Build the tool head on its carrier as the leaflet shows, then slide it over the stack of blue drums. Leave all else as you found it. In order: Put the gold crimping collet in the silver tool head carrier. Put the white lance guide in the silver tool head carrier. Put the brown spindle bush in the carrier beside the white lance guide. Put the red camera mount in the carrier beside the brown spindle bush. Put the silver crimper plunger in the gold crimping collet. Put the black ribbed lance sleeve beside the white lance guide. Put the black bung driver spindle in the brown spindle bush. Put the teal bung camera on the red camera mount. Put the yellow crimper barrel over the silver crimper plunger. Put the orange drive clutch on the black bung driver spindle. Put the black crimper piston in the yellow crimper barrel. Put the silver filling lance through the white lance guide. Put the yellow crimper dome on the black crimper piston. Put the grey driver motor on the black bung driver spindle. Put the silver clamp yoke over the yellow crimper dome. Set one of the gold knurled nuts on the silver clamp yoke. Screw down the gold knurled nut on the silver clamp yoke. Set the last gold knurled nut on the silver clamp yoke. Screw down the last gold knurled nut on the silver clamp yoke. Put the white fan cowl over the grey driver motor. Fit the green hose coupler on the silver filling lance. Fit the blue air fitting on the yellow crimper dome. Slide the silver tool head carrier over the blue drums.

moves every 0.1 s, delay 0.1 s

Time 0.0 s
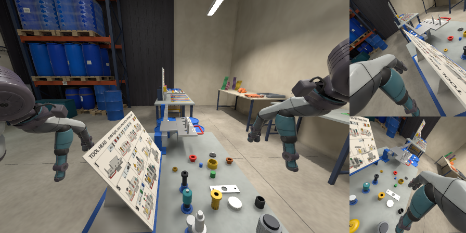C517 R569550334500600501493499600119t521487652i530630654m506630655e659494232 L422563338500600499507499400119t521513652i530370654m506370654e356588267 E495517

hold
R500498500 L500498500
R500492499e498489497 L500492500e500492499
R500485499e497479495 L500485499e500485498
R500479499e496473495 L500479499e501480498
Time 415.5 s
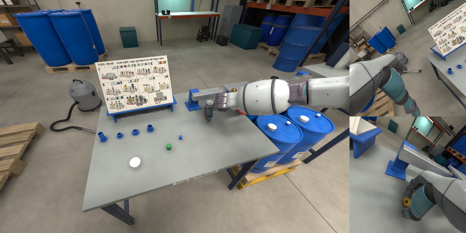C544 R558655412500600504507496600041t521526653i533588654m509588654e631544318 L337554317500600500525500403119t521514652i530370654m506370654e333554192 E486544

R500501499t500503500
Rt500501500m501500500
Rt500505500i500498500m500498500
Rt501509498i500495499m500496499
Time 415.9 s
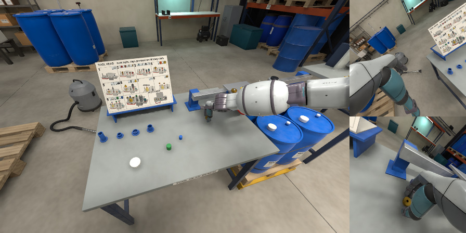C544 R558656412500600504507496600036t522529653i533585654m509586654e631544318 L337554317500600500525500403119t521514652i530370654m506370654e333554192 E486544

Rt501511498i500494499m500494499
R500499500t500498501i500502501m500502501
Rt499494502i500504501
Rt499493502i500504501
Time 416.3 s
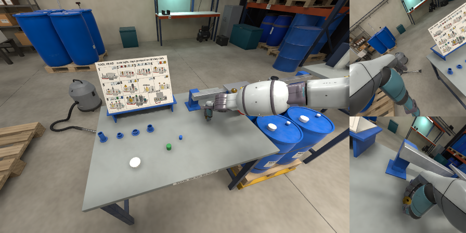C544 R558656412500600504507496600029t522534653i534583655m509583654e631544318 L337554317500600500525500403119t521514652i530370654m506370654e333554192 E486544

Rt500498500m500501500
hold
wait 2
Rt500502500i500497500m500498500
Rt500505500i500493500m500495500
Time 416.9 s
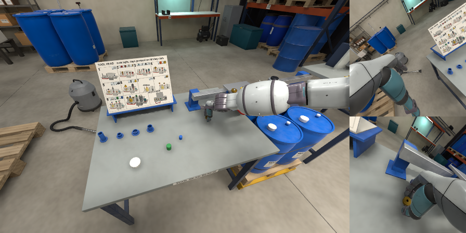C544 R558656412500600504507496600034t522531653i534585655m509585655e631544318 L337554317500600500525500403119t521514652i530370654m506370654e333554192 E486544

Rt500505500m500495500
Rt500504500i500493500m500495500
Rt500504500i500493500m500495500
Rt500499500i500499499m500495500
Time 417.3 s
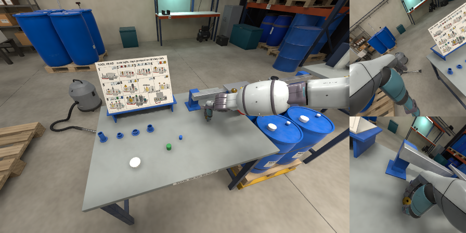C544 R558656412500600504507496600024t522535653i534579655m509580655e631544318 L337554317500600500525500403119t521514652i530370654m506370654e333554192 E486544

R500500500t500502499i499496498m500499499
Rt501509498i499494498m500498498
Rt501513497m500497498
Ri499494499
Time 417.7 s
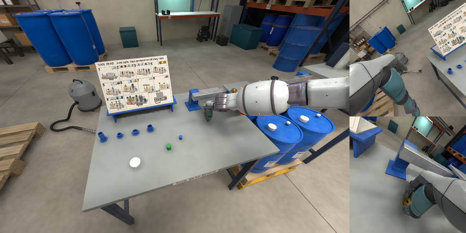C544 R558656412500600504507496600022t521534653i534576655m509578654e631544318 L337554317500600500525500403119t521514652i530370654m506370654e333554192 E486544

Rt501510498
R500499500
R500492500
R500485500
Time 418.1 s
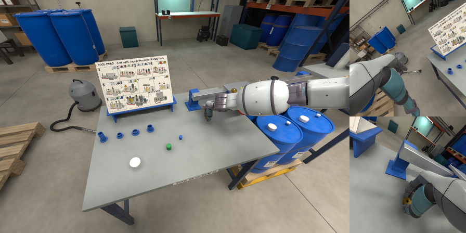C544 R558655412500600504507496600021t521536653i534577655m509578654e632544317 L337554317500600500525500403119t521514652i530370654m506370654e333554192 E486544

R500479500
R500478500e503488498
R500485500
Rt501511497i499493498
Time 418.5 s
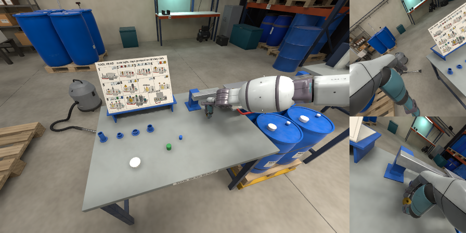C544 R557648412500600504507496600021t521536653i534577655m509578654e633540316 L337554316500600500525500403119t521514652i530370654m506370654e333554192 E486544

Rt501512497m500495499
R500500501t502514496i499492497m500495498
Ri499491497m499494498
hold
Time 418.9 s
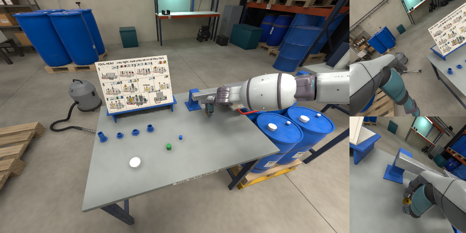C544 R558646412500600504507496600021t521536653i534576655m509578654e634539316 L337554316500600500525500403119t521514652i530370654m506370654e333554192 E486544

R500498500
R500491500500499500500
R500481500500498500500
R501467500500497500500
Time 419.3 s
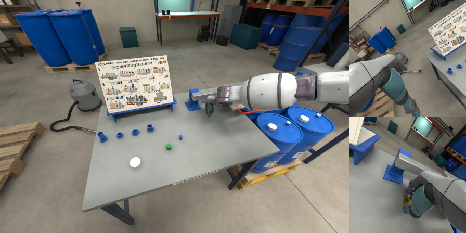C544 R558645412500600504506496600020t521536653i535576655m508577654e634539316 L337554316500600500525500403119t521514652i530370654m506370654e333554192 E486544

R502456500500496500500e510481490
R504448502500495500500e514479486
R506445502500494500500e514480485 Le500500500
R510446503499494500500e515482484
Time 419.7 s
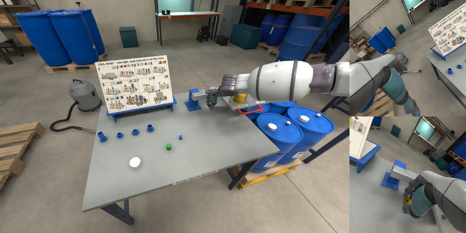C544 R558627413500600505501495600020t521536653i535576655m508577654e639531311 L337553316500600500525500403119t521514652i530370654m506370654e333554192 E486544

R513443506500494500500e512481484
R520450506499495500500e513486483
R524450510500495500500e513489483
R533458513500494500500e513493483
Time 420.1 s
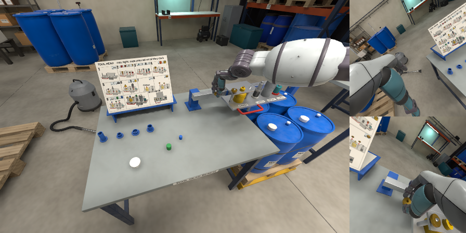C544 R564604414500600505492495600020t521536653i535576655m508577654e645525304 L337553316500600500524500403119t521514652i530370654m506370654e333554192 E486544

R540464515500494500500
R547472513500495500500
R550478510500495501500
R553485504500495501500
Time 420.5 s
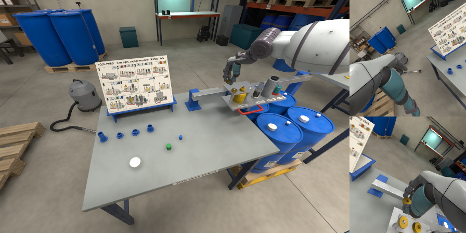C544 R581589420500600505484496599020t522536653i535576655m508577654e650524297 L337554316500600500524500403119t521514652i530370654m506370654e333554192 E486544

R553492497500495500500e516507477
R548501489500495499500e517508474
R540506486500496500500e516511475
R527509489500497500500e511510482
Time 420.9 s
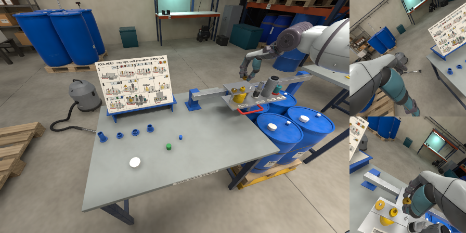C544 R603585419499600504476496597020t521536653i535576655m508577654e657527287 L337553316500600500524500403119t521514652i530370654m506370654e333554192 E486544

R514508494e505505492
R505506498
hold
hold
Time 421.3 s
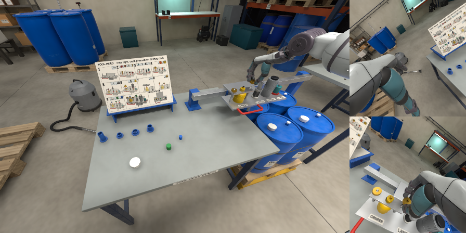C544 R611588415499600505473495596020t522536653i535576655m508577654e660530282 L337553316500600500525500403119t521514652i530370654m506370654e333554192 E486544

hold
hold
R500507499
R499513498500499499500
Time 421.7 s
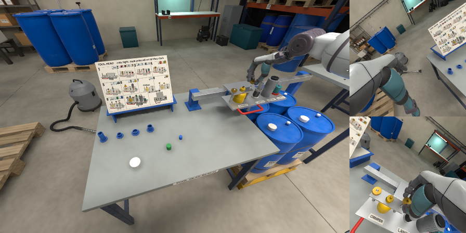C544 R611588415499600504474495596020t521536653i535576655m508577654e660530282 L337554316500600500525500403119t521514652i530370654m506370654e333554192 E486544

R500514499
R500509500
Rt502510498i498493498m501497499
R500502499
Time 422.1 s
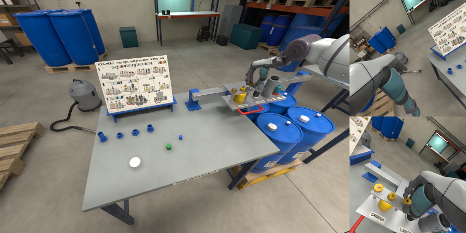C544 R611593415500600504473496596020t522536653i535576655m509578654e660531282 L337554316500600500525500403119t521514652i530370654m506370654e333554192 E486544

Rt502512497i498492498m500495498
Rt502513497
R500501499t502514496i498491497
R500504500
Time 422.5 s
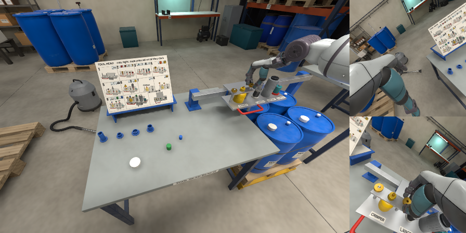C544 R611594415500600505473496596020t522537653i534577655m509578654e660531282 L337554316500600500525500403119t521514652i530370654m506370654e333554192 E486544

R500506500m500494498
R500507499
R500506499
hold
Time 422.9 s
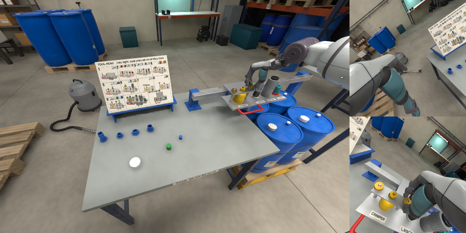C544 R611596415500600504473496596020t522537653i534577655m509578655e660531282 L337554316500600500525500403119t521514652i530370654m506370654e333554192 E486544

hold
Rt501509498i499492498m500495498
Rt500503499i500497499m500498499
Rt500499500i500501500m500501500
hold
Rt500499500i499501500
Rt500499500m500501500
R500501500t500497500i500502500m500503500
Rt500493500i500508499m500507499
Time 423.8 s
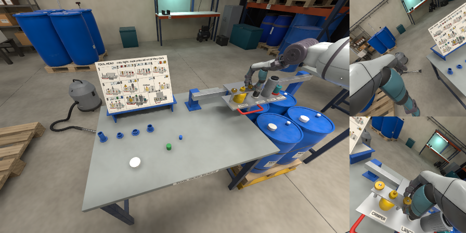C544 R611596415500600504473496596025t521535653i534580655m509581655e660531282 L337554316500600500525500403119t521514652i530370654m506370654e333554192 E486544

Ri500510499m500508499
Ri500506500m500504500
R500500501i500501500
R499501506498500500500
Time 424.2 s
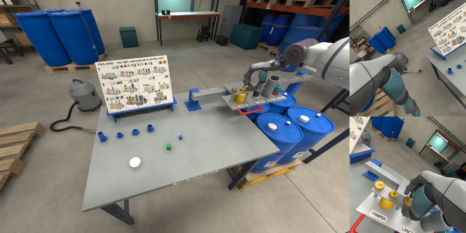C544 R611597415500600504473496596039t521529653i534588655m509588654e660531282 L337554316500600500525500403119t521514652i530370654m506370654e333554192 E486544

R496501511496500500500
R487501511496500500500
R481501509
R481500514t501504500e488492517
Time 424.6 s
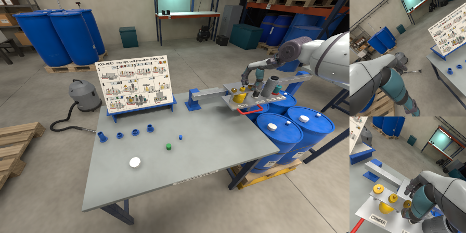C544 R607597418500600499473501596044t520524653i534588654m509588654e657530287 L337554316500600500525500403119t521514652i530370654m506370654e333554192 E486544

R488499521t501507500e486491520
R501499525t500509500e487495518
R514501523t498508499e490497513
R524501511
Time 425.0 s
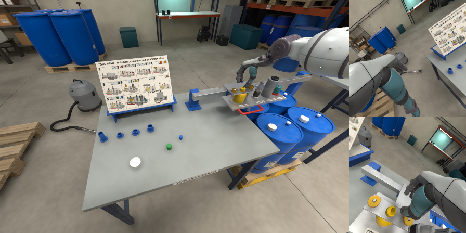C544 R605597426500600499473501596037t525530653i534588654m509588654e652527295 L337554316500600500525500403119t521514652i530370654m506370654e334554192 E486544

R527500496t496501500
R520500483t497498500
R509500476t497494501
R496500476t500491502
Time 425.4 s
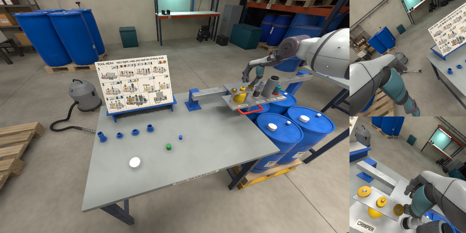C544 R613597424500600500473500596030t519537652i534588654m509588654e653528293 L337553316500600500524500403119t521514652i530370654m506370654e333554192 E486544

R486500480t503491502
R478500491t505493501
R476500502t507498500
R479500514t506502500
